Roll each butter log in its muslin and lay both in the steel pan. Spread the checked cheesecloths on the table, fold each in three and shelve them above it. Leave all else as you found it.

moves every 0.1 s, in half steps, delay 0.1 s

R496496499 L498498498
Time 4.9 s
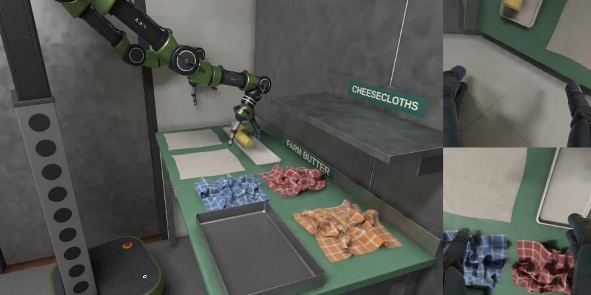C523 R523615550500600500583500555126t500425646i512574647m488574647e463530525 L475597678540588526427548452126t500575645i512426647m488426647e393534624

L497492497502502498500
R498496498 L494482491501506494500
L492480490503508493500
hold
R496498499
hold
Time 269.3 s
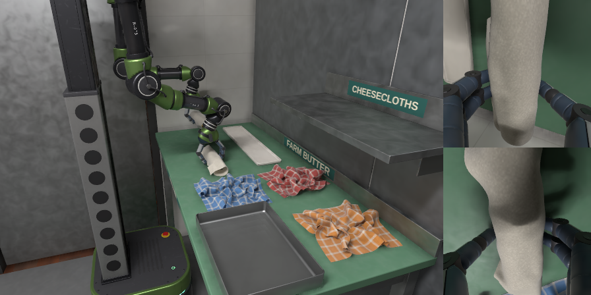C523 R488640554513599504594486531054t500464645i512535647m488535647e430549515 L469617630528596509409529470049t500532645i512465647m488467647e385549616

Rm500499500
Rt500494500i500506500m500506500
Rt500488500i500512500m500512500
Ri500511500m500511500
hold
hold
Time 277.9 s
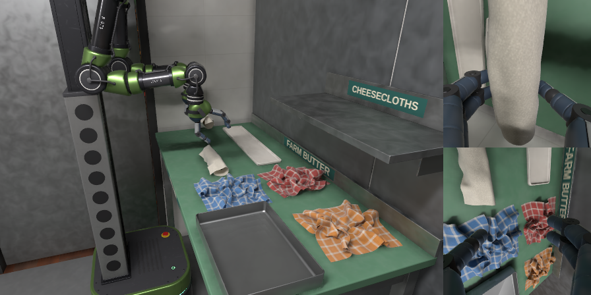C523 R494597522556581518577441525078t500452645i512547647m488547647e391542510 L470611625536593511412538471049t500532645i512465647m488467647e380548617

hold
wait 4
B500498500
B500497500
B500496500
B499495500
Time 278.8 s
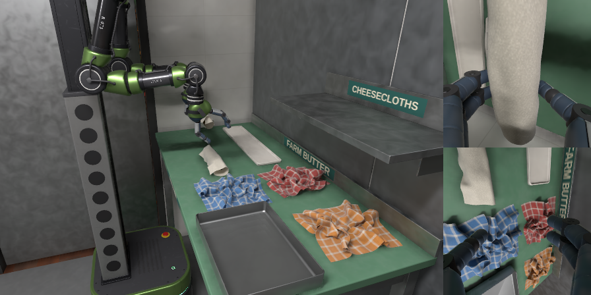C523 R494597522556581518577441525078t500452645i512547647m488547647e391542509 L470611625536593511412538471049t500532645i512464647m488467647e380548616

B499493500
B499493500
B500492500
B499491500
B499490500
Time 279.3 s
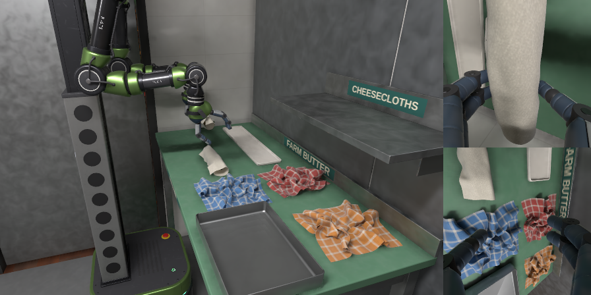C523 R495597518556581518577441525078t500452645i512547647m488547647e392542506 L471611621536593511412538471049t500532645i512464647m488468647e381548613

B499490500
B499490500
B499490501
B499489501
B499489500
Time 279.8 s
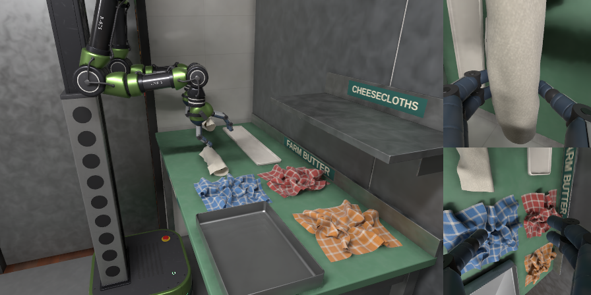C523 R496597513556581519577441525078t500452645i512547647m488547647e393542501 L472611616536593511412538471049t500532645i512464647m488467647e382548608

B499489500
B499489500
B499489500
B499490500
L498496500 B500491500
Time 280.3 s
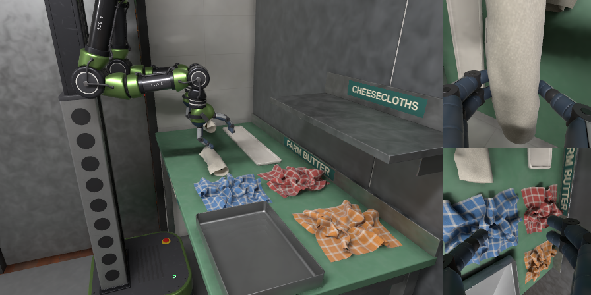C523 R498597508556581519577441525078t500452645i512547647m488547647e394542495 L473611610536593511412538471049t500532645i512464647m488468647e383548602

B500492500
B499493500
B499494500
B499494500
B500495500
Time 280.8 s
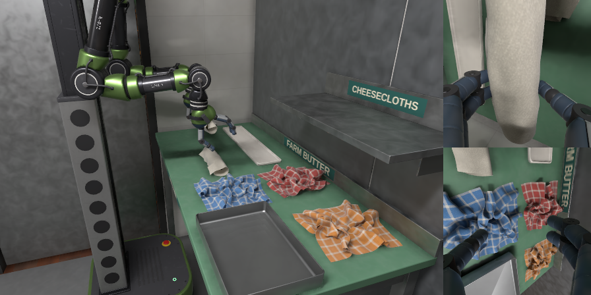C523 R499597504556581519577441525078t500452645i512547647m488547647e395542491 L475611607536593511412537471049t500532645i512464647m488467647e384548598

B500496500
hold
hold
hold
B500499500
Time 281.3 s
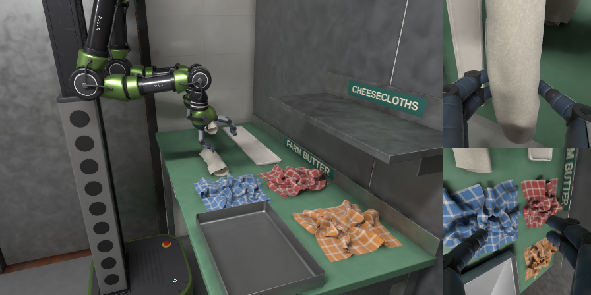C523 R499597502556581519577441525078t500452645i512547647m488547647e395542490 L475611605536593512412538471049t500532645i512464647m488468647e385548596

B500497500
B499496500
B499495500
B499494500
B500492501
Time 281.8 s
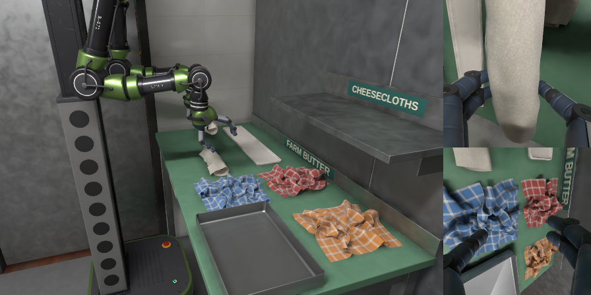C523 R499597501556581518577441525078t500452645i512547647m488547647e396542488 L475611604536593511412538471049t500532645i512464647m488467647e385548595

B499492501
B499491500
B499491500
B500490500
B499490500
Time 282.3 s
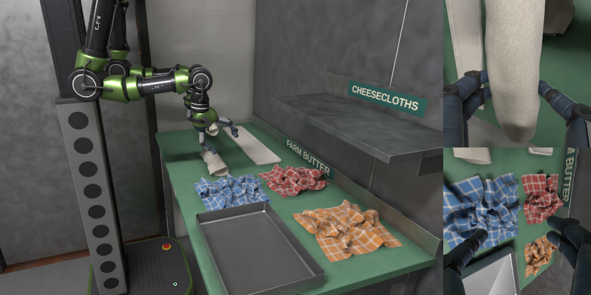C523 R500597496556581519577441525078t500452645i512547647m488547647e397542484 L476611599536593511412538471049t500532645i512464647m488467647e386548591

B499489500
B499489500
B499489500
B499489500
B499489500
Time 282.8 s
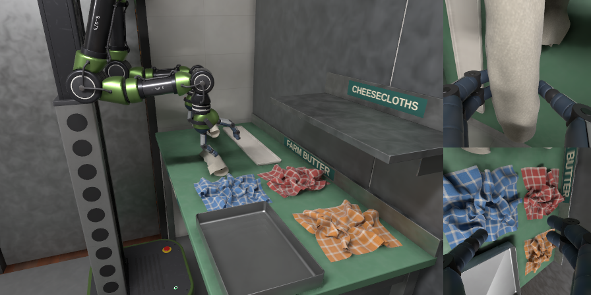C523 R502597491556581519577441525078t500452645i512547647m488547647e398542478 L477611594536593511412538471049t500532645i512464647m488467647e387548585

B499490500
B499491500
B499491500
B499491501
B500492501
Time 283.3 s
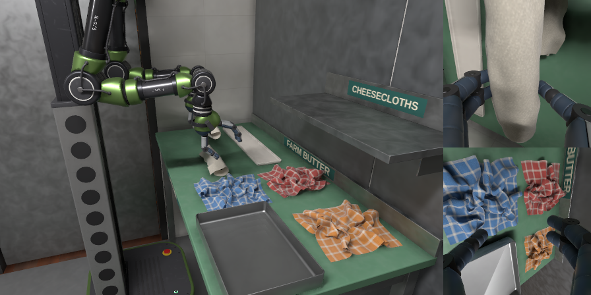C523 R503597486556581519577441525078t500452645i512547647m488547647e399542473 L478611589536593512412538471049t500532645i512464647m488467647e388548580

B500494500
B500495500
B499495500
hold
B500498500
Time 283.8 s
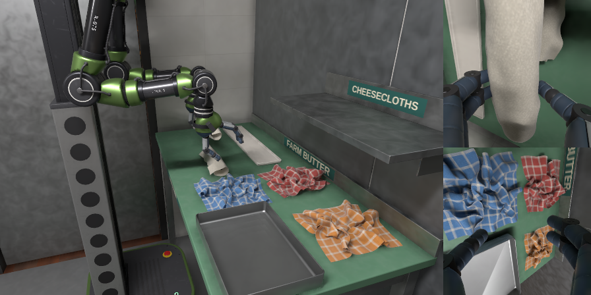C523 R504597483556581519577441526078t500452645i512547647m488547647e400542470 L479611586536593512412537471049t500532645i512464647m488467647e389548577

hold
hold
B500499500
B499497500
B499495500
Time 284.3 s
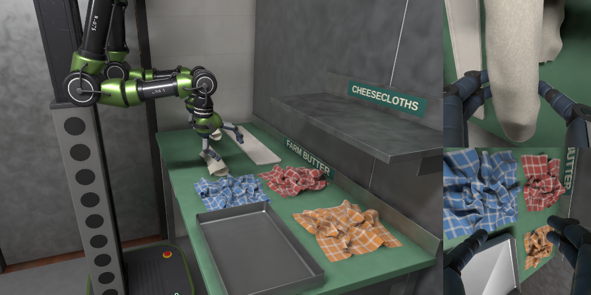C523 R504597482556581519577441526078t500452645i512547647m488547647e400542469 L479611585536593512412538471049t500532645i512464647m488467647e389548576

B499495500
B500494500
B500493500
B500492500
B499491500
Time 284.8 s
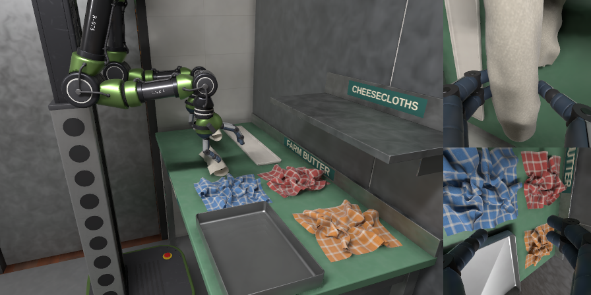C523 R504597479556581519577441526078t500452645i512547647m488547647e401542466 L480611582536593512412538471049t500532645i512464647m488467647e390548573

B499490500
L498498498 B499490500
B499490500
B499489500
B499489500
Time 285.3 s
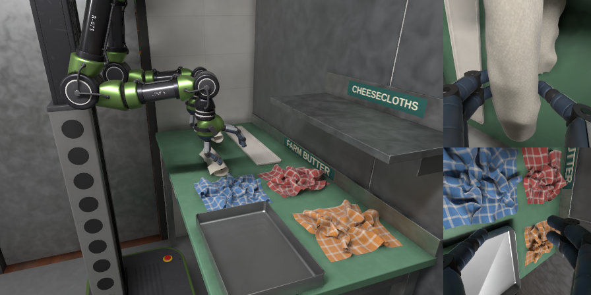C523 R506597474556581519577441526078t500452645i512547647m488547647e402542462 L481611577536593512412538471049t500532645i512464647m488467647e391548568

B499489500
B499489500
B499489500
B499490501
B499491501
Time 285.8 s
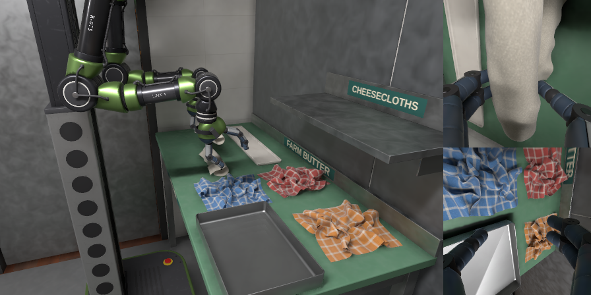C523 R507597469556581519577441526078t500452645i512547647m488547647e403542456 L482611572536593512412538471049t500532645i512464647m488467647e392548563

B499491500
B499492500
B500493500
B500494500
B500494500
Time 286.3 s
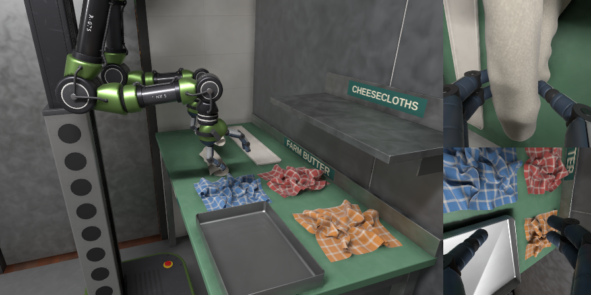C523 R508597464556581519577441526078t500452645i512547647m488547647e404542452 L483611567536593512412538471049t500532645i512464647m488467647e393548558

B499495500
hold
B500498500
hold
hold
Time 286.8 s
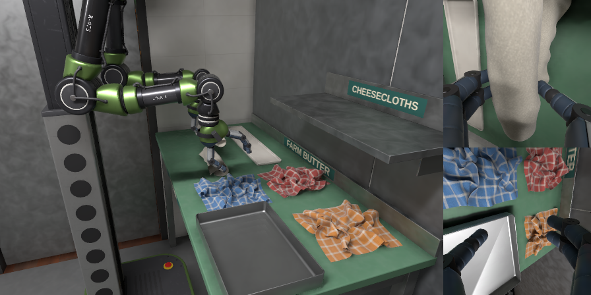C523 R508597462556581519577441526078t500452645i512547647m488547647e405542449 L484611565536593512412538471049t500532645i512464647m488467647e393548556

B500499500
B499497500
B499496500
B499495500
B500493500
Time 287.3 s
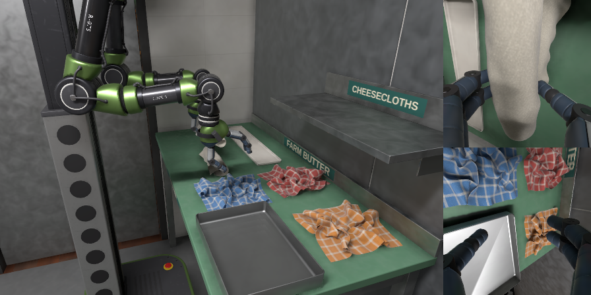C523 R509597462556581519577441526078t500452645i512547647m488547647e405542448 L484611564536593511412537471049t500532645i512464647m488467647e394548555

B500492500
B500492500
B499491500
B499490500
B499490500
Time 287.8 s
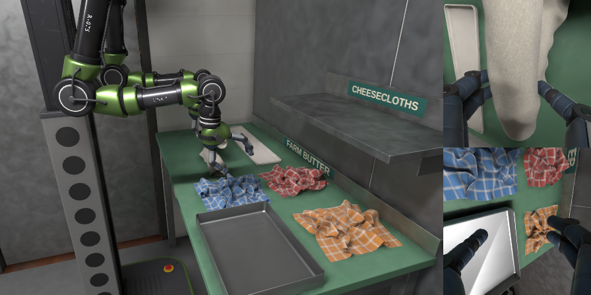C523 R510597457556581519577441526078t500452645i512547647m488547647e406542444 L485611560536593512412537471049t500532645i512464647m488467647e395548551

B499490500
B499489500
B499489500
B499489501
B499489501
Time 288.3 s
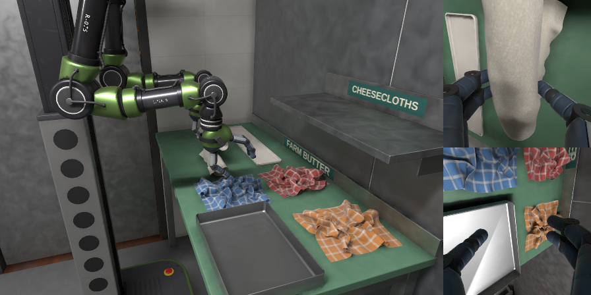C523 R511597452556581519577441526078t500452645i512547647m488547647e407542439 L486611555536593512412538471049t500532645i512464647m488467647e396548546

B499489500
B499490500
B499491500
B499491500
B499492500
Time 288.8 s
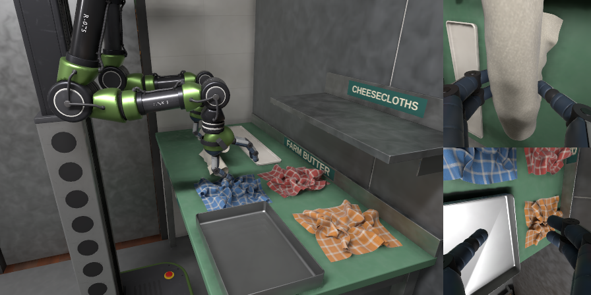C523 R512597447556581519577441526078t500452645i512547647m488547647e409542434 L487611550536593512412538470049t500532645i512464647m488467647e397548540

B500493500
B500494500
B500494500
B499495500
hold
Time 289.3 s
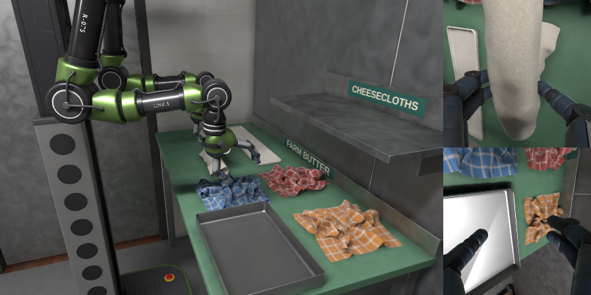C523 R513597443556581519577441526078t500452645i512547647m488547647e409542430 L488611546536593512412538470049t500532645i512464647m488467647e398548537

B500498500
hold
hold
B500499500
B499497500
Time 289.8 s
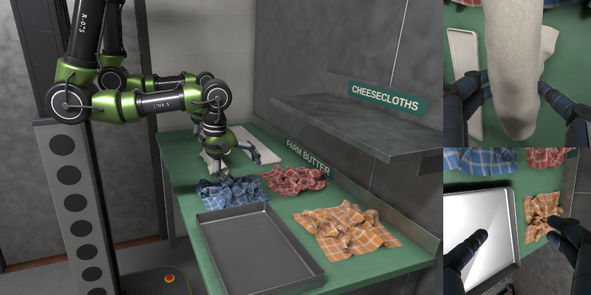C523 R513597442556581519577441526078t500452645i512547647m488547647e410542429 L488611545536593512412538470049t500532645i512464647m488467647e398548536

B499496500
B499495500
B500493500
B500492500
B499492500
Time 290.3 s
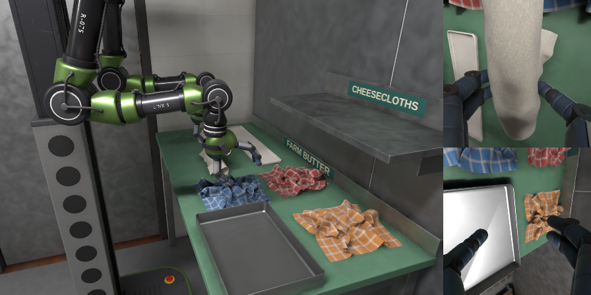C523 R514597440556581519577441526078t500452645i512547647m488547647e410542427 L489611543536593512412538470049t500532645i512464647m488467647e399548533

B499491500
B499490501
B499490501
B499490500
B499489500
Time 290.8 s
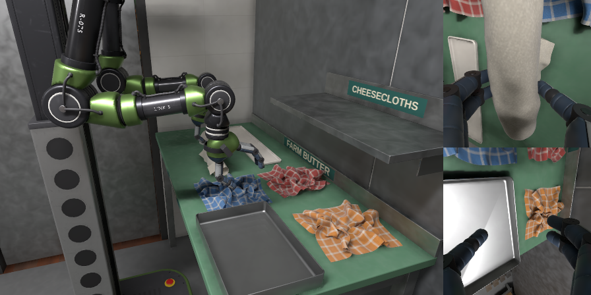C523 R515597435556581519577441526078t500452645i512547647m488547647e411542422 L490611538536593512412538470049t500532645i512464647m488467647e400548529

B499489500
B499489500
B499489500
B499490500
B499490500
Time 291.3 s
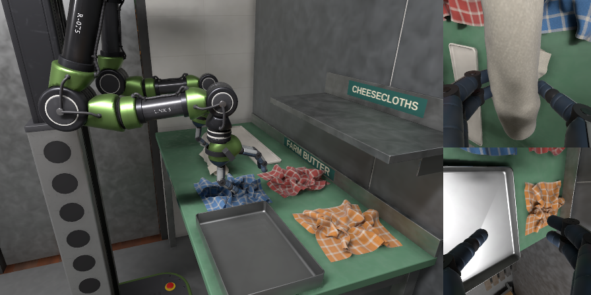C523 R516597430556581519577441526078t500452645i512547647m488547647e413542417 L491611533536593512412538470049t500532645i512464647m488467647e401548523

B500490500
B500491500
B499492500
B499493500
B499493500
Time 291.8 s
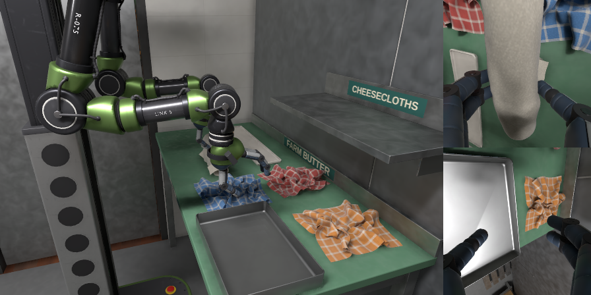C523 R517597425556581519577441526078t500452645i512547647m488547647e414542412 L492611528536593512412538470049t500532645i512464647m488467647e402548518

B500495500
B500496500
B500497500
hold
hold
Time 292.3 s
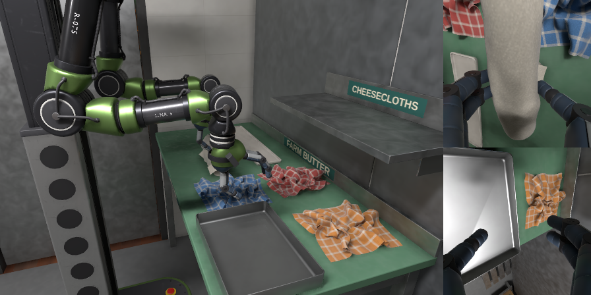C523 R518597422556581519577441526078t500452645i512547647m488547647e414542409 L493611525536593512412538470049t500532645i512464647m488467647e403548516

B500499500
B500498500
B499497501
B499496501
B499494500
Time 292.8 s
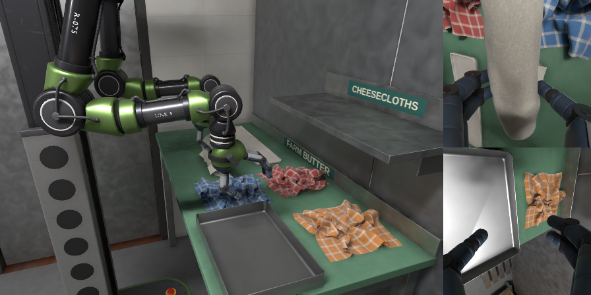C523 R518597422556581519577441526078t500452645i512547647m488547647e415542408 L493611525536593512412538470049t500532645i512464647m488467647e403548515

B500493500
B500493500
B499492500
B499491500
B499490500
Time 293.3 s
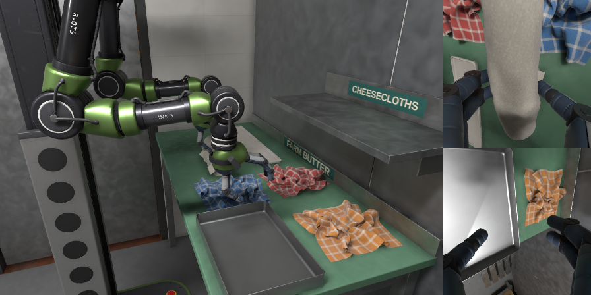C523 R519597418556581519577441526078t500452645i512547647m488547647e415542405 L494611521536593512412537470049t500532645i512464647m488467647e404548512

B499490500
B499490500
B499489500
B499489500
B499489500
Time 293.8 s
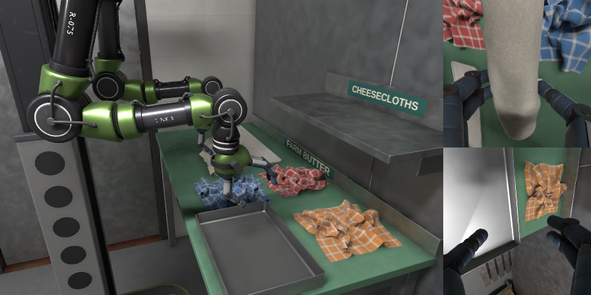C523 R520597413556581519577441526078t500452645i512547647m488547647e417542400 L495611516536593512412538470049t500532645i512464647m488467647e405548506

B499489500
B499489500
B499490501
B500491501
B500491500
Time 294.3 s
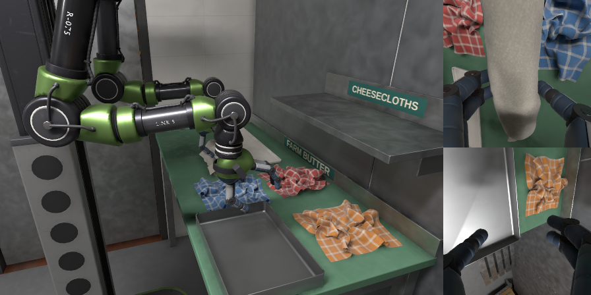C523 R522597408556581519577441526078t500452645i512547647m488547647e418542394 L496611510536593512412538470049t500532645i512464647m488467647e406548501

B499492500
B499493500
B499494500
B500495500
B500496500
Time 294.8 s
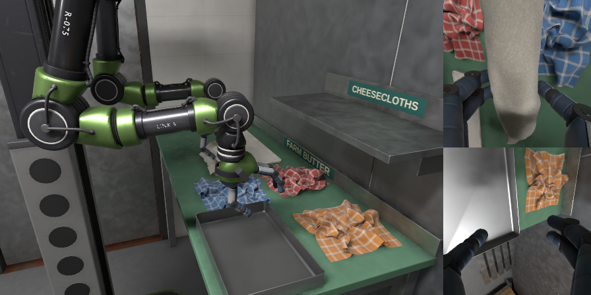C523 R523597404556581519577441526078t500452645i512547647m488547647e419542390 L497611506536593512412538470049t500532645i512464647m488467647e407548497

hold
B500499500
hold
B500498500
B499497500
